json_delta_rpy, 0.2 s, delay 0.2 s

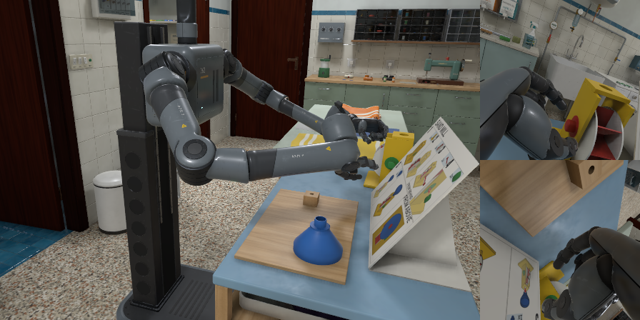R 628 -76 117, 74 58 -34, -64 47 -60, 27, tips 17 16 123, 26 76 125, 6 44 75, -13 40 67. L 671 244 128, 29 -85 -43, -95 -20 -25, 24, tips 17 -18 123, 26 -74 125, 6 -44 75, -13 -40 66. Base. Camera 573 -1086 469, -28 90 -33, 95 30 2

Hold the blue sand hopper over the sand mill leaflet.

{"right": {"position": {"x": -12.5, "y": -44.0, "z": 3.9}, "rotation": {"roll": 3.8, "pitch": 6.0, "yaw": -3.2}}, "left": {"position": {"x": -9.3, "y": -15.0, "z": 18.0}, "rotation": {"roll": -4.8, "pitch": -0.8, "yaw": 1.5}}}
